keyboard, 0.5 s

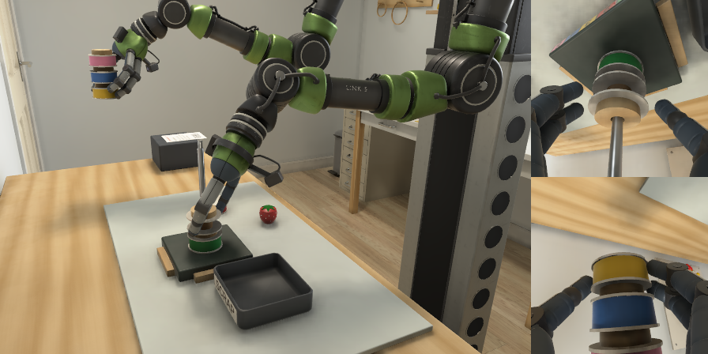R -352 140 960, -38 73 -56, 83 0 -56, 50, tips 0 -33 145, 12 34 147, -12 34 147. L -99 302 644, -42 90 9, -21 0 -98, 71, tips 0 45 145, 12 -44 147, -12 -44 147. Base. Camera 388, 0 34 94, 100 0 0

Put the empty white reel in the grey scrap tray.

R> x15 L> d1 k1 x29 thumb 0 -16 0 index 0 16 0 middle 0 16 0
